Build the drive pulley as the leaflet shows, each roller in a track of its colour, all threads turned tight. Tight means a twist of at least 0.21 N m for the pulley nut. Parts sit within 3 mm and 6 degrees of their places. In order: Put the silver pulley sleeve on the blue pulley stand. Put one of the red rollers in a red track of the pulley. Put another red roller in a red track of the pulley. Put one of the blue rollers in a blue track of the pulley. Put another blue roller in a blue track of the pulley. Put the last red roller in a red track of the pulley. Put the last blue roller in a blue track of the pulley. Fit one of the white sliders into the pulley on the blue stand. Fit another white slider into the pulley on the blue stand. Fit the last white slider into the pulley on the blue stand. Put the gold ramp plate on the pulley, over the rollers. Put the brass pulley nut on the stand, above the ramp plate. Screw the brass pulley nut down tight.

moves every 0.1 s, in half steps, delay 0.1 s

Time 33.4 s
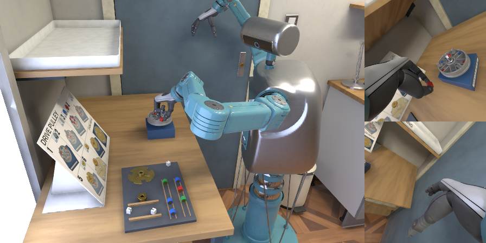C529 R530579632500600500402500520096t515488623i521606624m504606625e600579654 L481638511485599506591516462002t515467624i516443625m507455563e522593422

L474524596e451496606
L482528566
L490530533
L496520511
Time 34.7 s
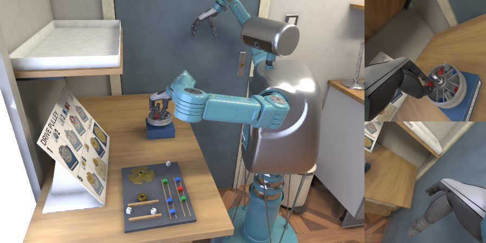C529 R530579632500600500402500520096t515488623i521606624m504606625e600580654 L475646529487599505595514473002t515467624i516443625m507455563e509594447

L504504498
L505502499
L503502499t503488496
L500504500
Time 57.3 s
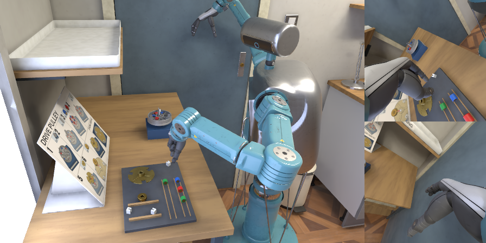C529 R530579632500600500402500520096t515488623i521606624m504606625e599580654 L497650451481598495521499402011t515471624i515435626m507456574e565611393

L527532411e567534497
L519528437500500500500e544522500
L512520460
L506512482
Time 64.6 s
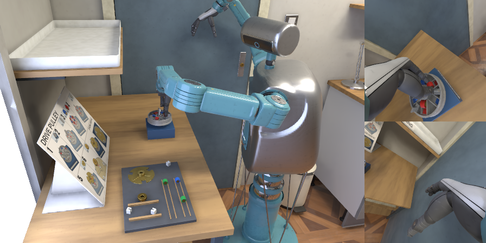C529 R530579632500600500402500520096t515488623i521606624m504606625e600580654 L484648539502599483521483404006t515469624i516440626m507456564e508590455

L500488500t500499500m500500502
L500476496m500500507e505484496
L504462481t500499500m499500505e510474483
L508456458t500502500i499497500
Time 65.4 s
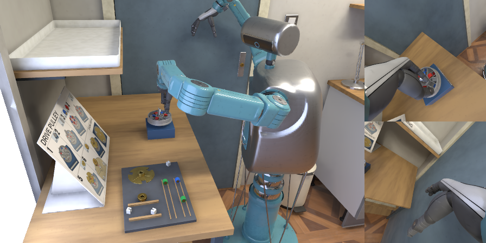C529 R530579632500600500402500520096t515488623i521606624m504606625e600580654 L487639524501599485520485403011t515471624i515435626m506456571e514587440

L522514380506504510500m500500502
L522518380506506510500m500500502
L522522380506506510500m500500502
L521526382506504510500
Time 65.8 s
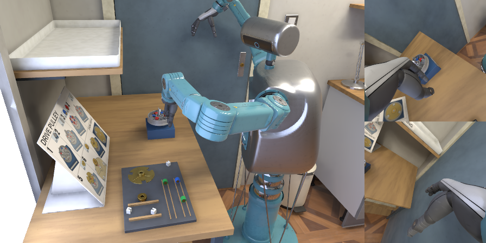C529 R530579632500600500402500520096t515488623i521606624m504606625e600580654 L491641498493599489518491402011t515472624i515434626m506456573e528593415

L520528384506504510500
L520530384506504510500
L520534384506504510500
L520536387504504509500
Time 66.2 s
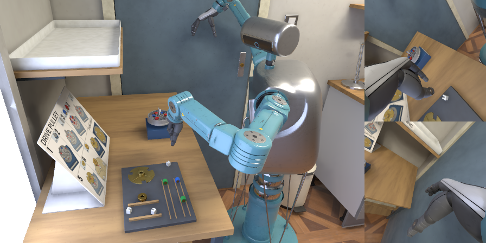C529 R530579632500600500402500520096t515488623i521606624m504606625e600580654 L495647473484599495515497401011t515472624i515434626m507457574e550605398

L518536395
L514534409501502503500e569528490
L509530433e546524497
L507524457
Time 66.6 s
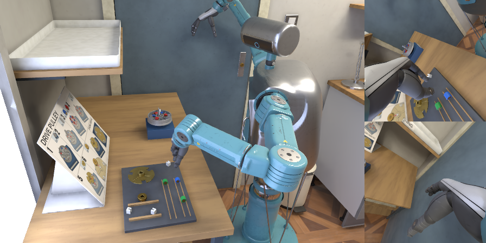C529 R530579632500600500402500520096t515488623i521606624m504606625e600580654 L499654451479598498513501401011t515472624i515434626m507457574e570612392

L504512481
L501506494
hold
hold
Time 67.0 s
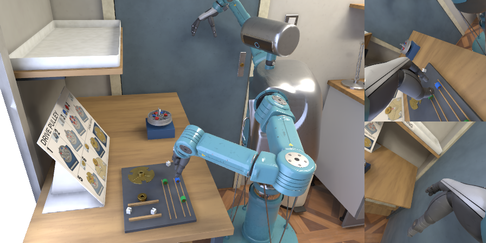C529 R530579632500600500402500520096t515488623i521606624m504606625e600580654 L500658445479598498513501401011t515472624i515434626m507457574e574614392

hold
L503510502498494499500
L505522503498490499500
L505526503500488500500
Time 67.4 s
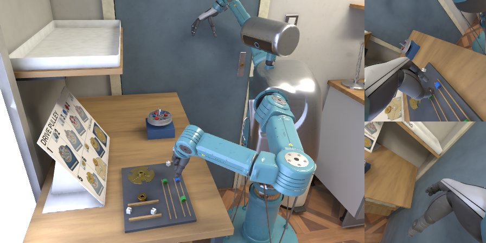C529 R530579632500600500402500520096t515488623i521606624m504606625e600580654 L500659445479598497515500401011t515472624i515434626m507457574e574614392

L505526503500490500500
L504526500500494500500
L503524499t500497500i500504500
L500514500t500495500i501506500
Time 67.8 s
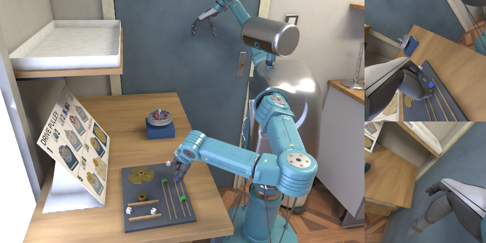C529 R530579632500600500402500520096t515488623i521606624m504606625e600580654 L501664445480598495522499402011t515472624i515434626m507457574e576615392

Li501506500
Lt500495500i501507500
Lt500496500i501506500
Lt500498500i500503499
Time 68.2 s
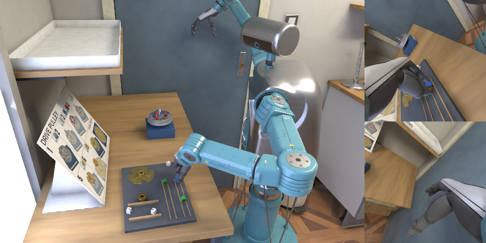C529 R530579632500600500402500520096t515488623i521606624m504606625e600580654 L501666445480598495522500402004t515467625i516440626m507456574e576615392

Lt501494498i501508497m500500498
Lt501489496i502512495m500500497
L500498500t501487495i502513495
L500488500t501485495i502513495m500500497
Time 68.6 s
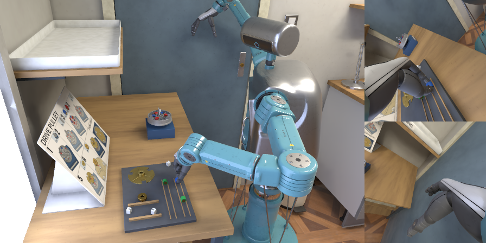C529 R530579632500600500402500520096t515488623i521606624m504606625e600580654 L501666445480598495522500402002t515467625i516442626m507456573e576615392

L501476503m500500497
L509462519m500500497
L517452542501502498500t502487496m500500497
L524448570502510497500
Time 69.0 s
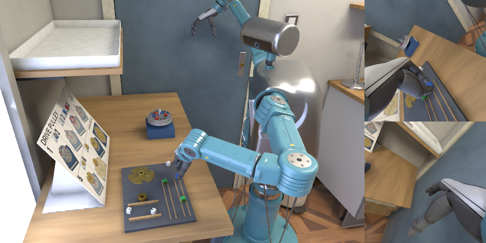C529 R530579632500600500402500520096t515488623i521606624m504606625e600580654 L501663446480598495522500402002t515466624i516443625m507456570e576614392

L527450592505522496500t502486496m500500497
L521454605506534494500
L512458609510544492500m500500497
L501462612509552489500
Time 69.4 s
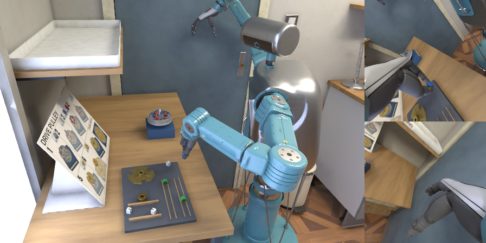C529 R530579632500600500402500520096t515488623i521606624m504606625e600580654 L507651465482598500507502400002t515466624i516443625m507456566e566610393

Re500500500 L492466616507554488500m500499497e369448557
L480470616507556488500e363444582
L468472613507558488500
L459478613505556487500
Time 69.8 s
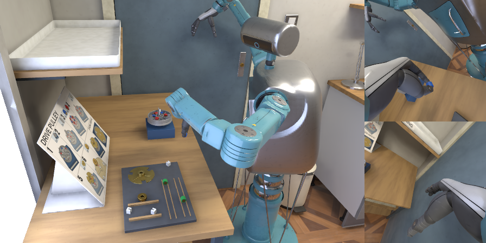C529 R530579632500600500402500520096t515488623i521606624m504606625e600580654 L506643490493599511468508406002t515466624i516442625m507455563e538600405

L450482612503552488500
L440490609500548488500
L433496602501542491500
L431508589501528494500
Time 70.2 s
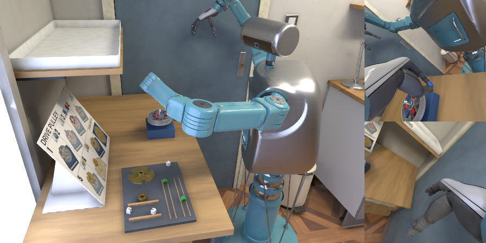C529 R530579632500600500402500520096t515488623i521606624m504606625e600580654 L498639511507599513438514423002t515466624i516442625m507455563e513597435

L434520573499514497500
L452528546
L472530523499500502500
L487520506
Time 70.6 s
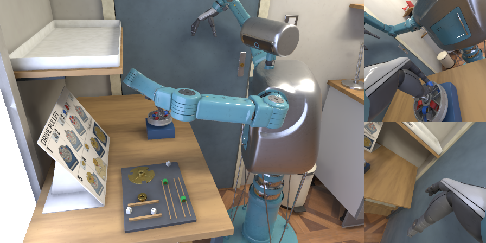C529 R530579632500600500402500520096t515488623i521606624m504606625e600580654 L484642530514598511425518436002t515466624i516442625m507455563e506602462

L495508501
hold
hold
hold
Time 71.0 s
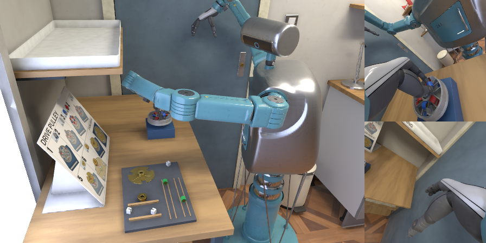C529 R530579632500600500402500520096t515488623i521606624m504606625e600580654 L482645531514598511426517436002t515466624i516442625m507455563e505603465

L499506497499498502500
L502510497
L501512498499498502500
L500510500
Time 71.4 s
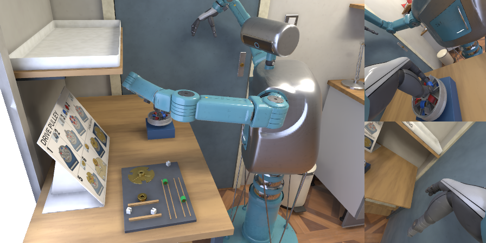C529 R530579632500600500402500520096t515488623i521606624m504606625e600580654 L482646530513599511426516435002t515466624i516442625m507455563e505603463

L498508499
L498506496
hold
L498502499
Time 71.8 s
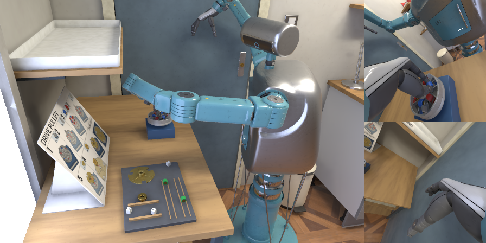C529 R530579632500600500402500520096t515488623i521606624m504606625e600580654 L482648530512599510426516434002t515466624i516442625m507455563e505604463

hold
L500504500
hold
hold
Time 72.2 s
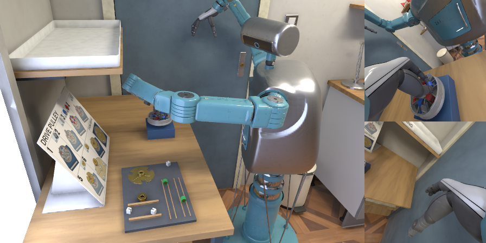C529 R530579632500600500402500520096t515488623i521606624m504606625e600580654 L482648530512599510426516434002t515466624i516442625m507455563e505604463

L500500500
hold
Lt501490497i502510497
L500500500502500501500t500497499i500504499
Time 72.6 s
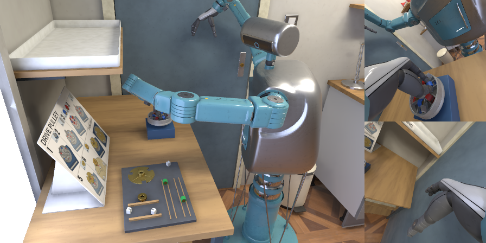C529 R530579632500600500402500520096t515488623i521606624m504606625e600580654 L482648530512599510426516434002t515466624i516442625m507455563e505604463

Lt500501500i500499500
Lt500501500i500499500
Lt500502500i500498500
Lt500502500i499498500
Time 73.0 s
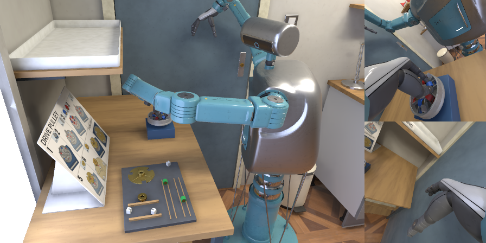C529 R530579632500600500402500520096t515488623i521606624m504606625e600580654 L482648530512599511426516434005t515467624i516441626m507455563e505605463

Lt500503500i499497500
L500500500498500499500
L500496500i499497500
L500488500t500502500i500498500
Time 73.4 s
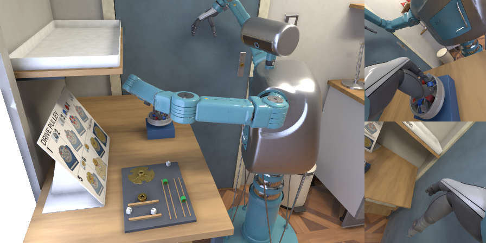C529 R530579632500600500402500520096t515488623i521606624m504606625e600580654 L482648530512599511426516434008t515470624i515438626m507455563e505604463

L504478498t501500500m500500502
L519466488t500499500m500501505
L538460471t500501500i500498500m500503506
L558472446499498502500t500501500i500499500m500501507e517478408
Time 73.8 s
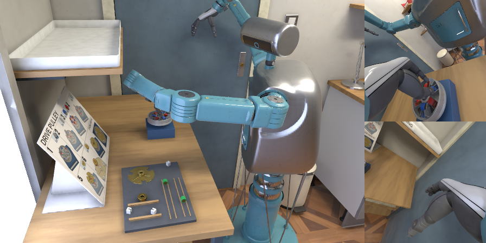C529 R530579632500600500402500520096t515488623i521606624m504606625e600580654 L484643528512599510426516434009t515470624i515436626m507456566e506602461

L572490422495496504500e531478384
L564504403494494506500m499499504
L550516392494494506500
L527528388492494505500m500500502
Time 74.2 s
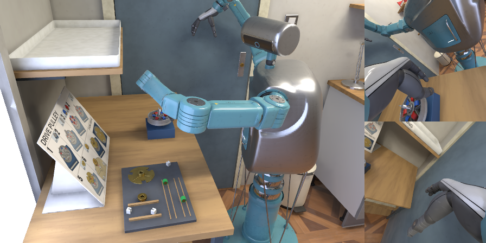C529 R530578632500600500402500520096t515488623i521606624m504606625e600580654 L497641511507599508428511431010t515471624i515435626m506457572e512598438

L506534387491494507500m500500502e552510417
L484540389491494507500e546512434
L470542394494494506500e539516449
L460544407495496504500e525516469
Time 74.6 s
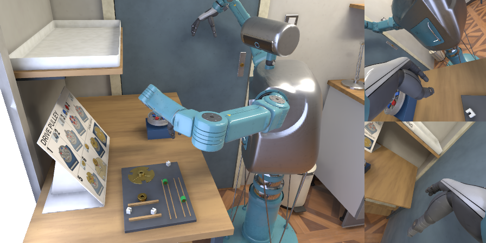C529 R530579632500600500402500520096t515488623i521606624m504606625e600580654 L497649487502600503431503428010t515471624i515435626m506457574e522601419

L457544423495498504500
L465538449
L478530471
L491518488
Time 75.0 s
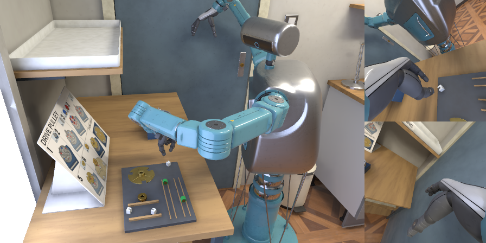C529 R530579632500600500402500520096t515488623i521606624m504606625e600580654 L489657472500600501432501426010t515471624i515435626m506457574e526605415

hold
L499502502
hold
L500500500
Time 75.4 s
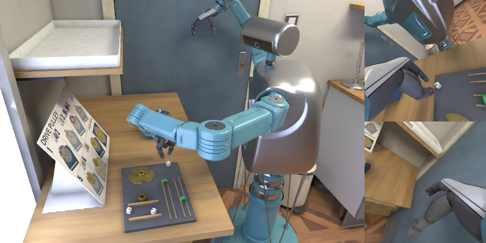C529 R530579632500600500402500520096t515488623i521606624m504606625e600580654 L489659472500600501432500427010t515471624i515435626m506457574e526606415

hold
L501500498
L505508496
L511518493498500499500
L511524493
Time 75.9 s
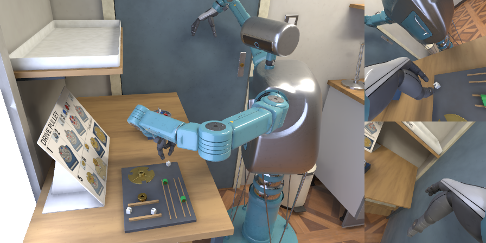C529 R530579632500600500402500520096t515488623i521606624m504606625e600580654 L489660471500600500432500426010t515471624i515435626m506457574e526606414

L509526493
L505526496500502500500
L501524498t500498500i500504500
L500516500t500495500i500506500
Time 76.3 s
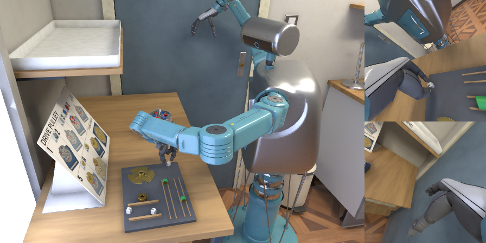C529 R530579632500600500402500520096t515488623i521606624m504606625e600580654 L491666470500600500432500427010t515471624i515435626m506457574e527608413

Li500506500
Lt500496500i501506500
Lt500496500i501506500
Lt500498499i501504498
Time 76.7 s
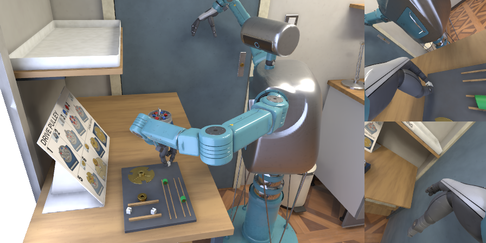C529 R530579632500600500402500520096t515488623i521606624m504606625e600580654 L491667470500600500431500427003t515467625i516441626m506457574e527609413

Lt500493498i501508497m500500498
Lt501488496i502512495m500500497
L500498500t501486496m500500497
L500488500i502512496m500500497
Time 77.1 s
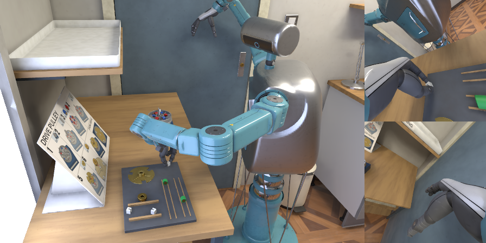C529 R530579632500600500402500520096t515488623i521606624m504606625e600580654 L491667470500600500432500427001t515466624i516443625m506457572e527609413

L498476503m500500497
L492462521500498500500t502487496m500500497e488484512
L485454545501492498500i502513495m500500497e480476523
L476452567500470500500
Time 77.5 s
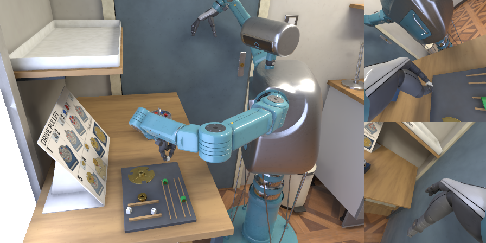C529 R530579632500600500402500520096t515488623i521606624m504606625e600580654 L490662471500600500432500427001t515466624i516443626m506456569e526607414

L471454580500446500500m500500497
L471458580500432500500
L472466574500430500500m500500497
L474470571500428500500e499474506
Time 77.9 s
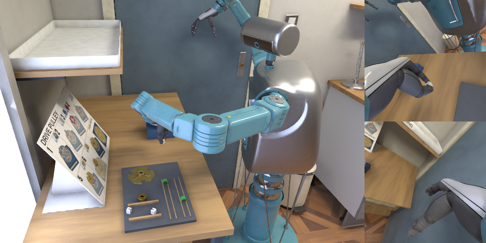C529 R530579632500600500402500520096t515488623i521606624m504606625e600580654 L484652489500600499466500406001t515466624i516443625m506456566e523603418

L476474567502428501500e497470510
L476476567502428501500m500499498e496462514
L475478569502428501500
L472476574502430501500
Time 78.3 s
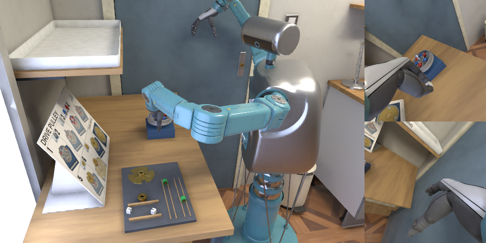C529 R530578632500600500402500520096t515488623i521606624m504606625e600579654 L479646504501600499519499402001t515466624i516443625m506456563e522596421

L471478580500432500500
L468480586500442500500e472446579
L468486586501454503500e473452589
L476496567501474503500
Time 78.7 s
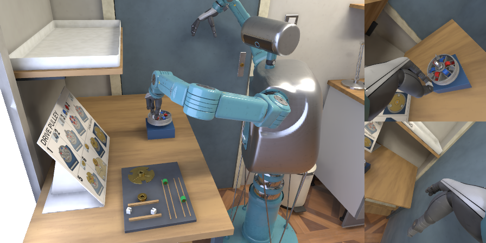C529 R530579632500600500402500520096t515488623i521606624m504606625e600580654 L473642519501600500557499418002t515466624i516443625m506455563e517585434

L486504543
L493508519
L497506505
hold
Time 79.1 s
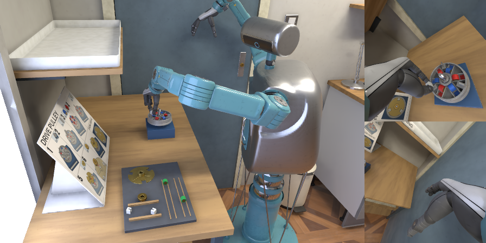C529 R530579632500600500402500520096t515488623i521606624m504606625e600580654 L469642529500600500566500425002t515466624i516443625m506455563e513582445

hold
hold
L500502500500498500500
L499502502499492497500
L499504502499492497500
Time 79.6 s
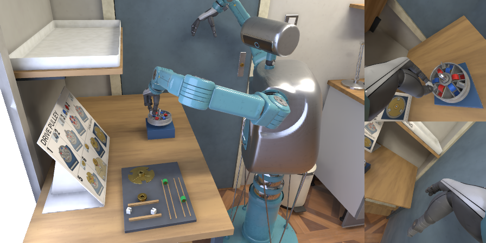C529 R530579632500600500402500520096t515488623i521606624m504606625e600580654 L470642529500600500566500425002t515466624i516443625m506455563e513583445

L499506502
hold
L500504500
L500504500
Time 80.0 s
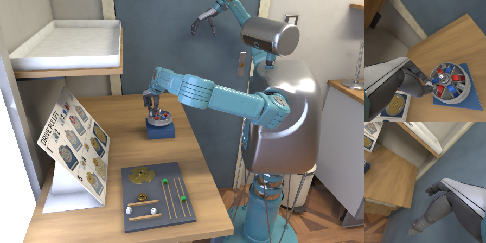C529 R530579632500600500402500520096t515488623i521606624m504606625e600580654 L469643529501600500569499427002t515466624i516443625m506455563e513583445

L500504500
L500506500
L500508500
L500508500
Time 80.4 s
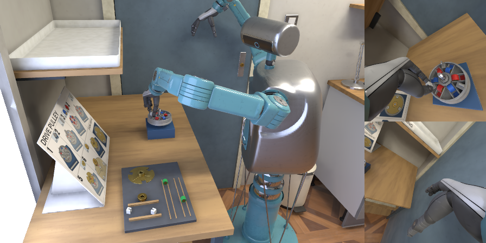C529 R530579632500600500402500520096t515488623i521606624m504606625e600580654 L469644529501600500569499427002t515466624i516443625m506455563e513583446

L500508500
L501510498
L501510498t503487496i502512496
L500508500t502493498i501506498
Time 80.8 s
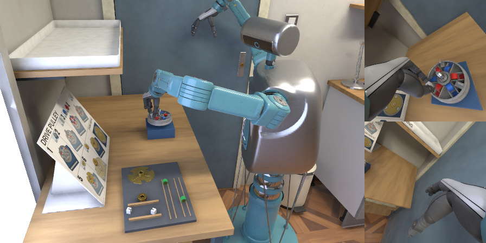C529 R530579632500600500402500520096t515488623i521606624m504606625e600580654 L469646529501600500569499427002t515466624i516443625m506455563e513584445

Lt499500500i500501500
Lt499501500i500499500
Lt500502500i500499500
Lt500502500i500498500
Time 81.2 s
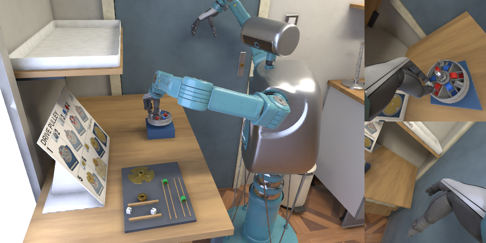C529 R530579632500600500402500520096t515488623i521606624m504606625e600580654 L470647529501600500569499427004t515467625i516442626m506455563e512584445

Lt500503500i499498500
Lt500504500i499496500
Lt500502500i499496500m500500502
Lm500503504
Lt500499500m500501507
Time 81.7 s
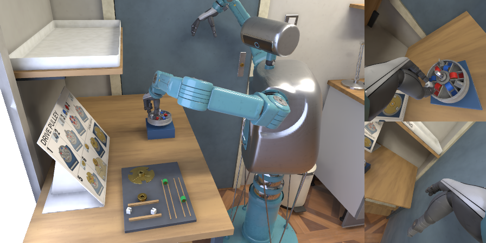C529 R530579632500600500402500520096t515488623i521606624m504606625e600580654 L469647529501600500569499427010t515471624i515438626m506455563e512584445

Lm500500504
Lm500500503
Lm500500502
Lm500500502
Lm500500502
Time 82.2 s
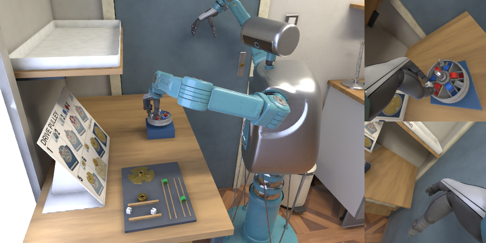C529 R530579632500600500402500520096t515488623i521606624m504606625e600580654 L469647529501600500569499427009t515470624i515436626m507457570e512584445

L500494500m500500502
L500482500m500500502
L499470486m500500502
L498464464m500500502e517486468
L497470433500502500500t500501500i500499500e526490444
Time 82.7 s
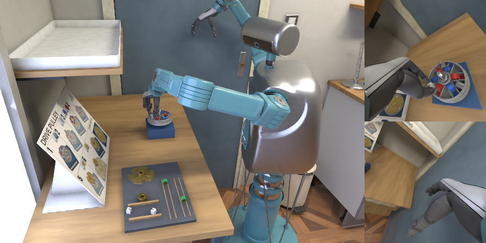C529 R530579632500600500402500520096t515488623i521606624m504606625e600580654 L469645529501600500569499427009t515470624i515436626m507457572e513583444

L498484406498508503500m500499502
L497496387495514504500
L497502382493522508500
L497508382492530509500
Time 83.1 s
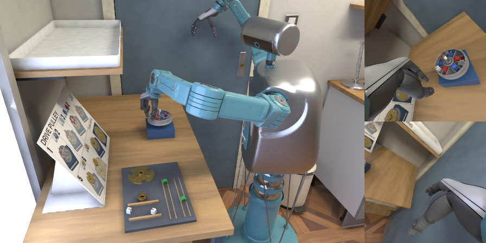C529 R530579632500600500402500520096t515488623i521606624m504606625e600580654 L469640510499600498565499424010t515471625i515435626m507456574e520585429

L497512382491534511500e550536427
L497514382492536514500e552534435
L497514382493538517500e554540439
L498516381493540517500e554540448
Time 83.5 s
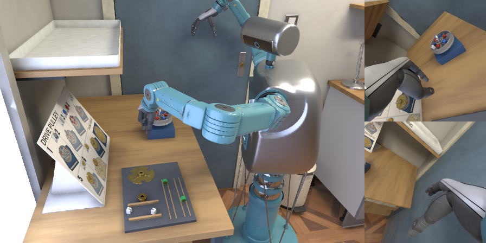C529 R530579632500600500402500520096t515488623i521606624m504606625e600580654 L468642484489599494545500411011t515471625i515435626m507456575e531593412

L498520381493542517500e551534456
L497522382494542518500
L497522382496540519500
L498524381499538518500
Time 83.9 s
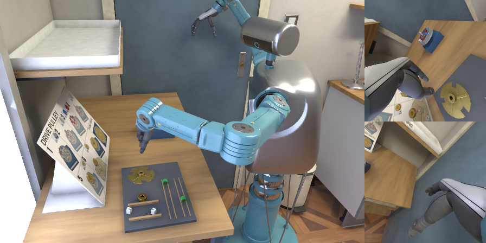C529 R530579632500600500402500520096t515488623i521606624m504606625e600580654 L467646459475597496517500401011t515471625i515435626m507456575e542601402

L498524381500536516500
L496526381498532515500
L496528381499528513500
L496528389499520509500
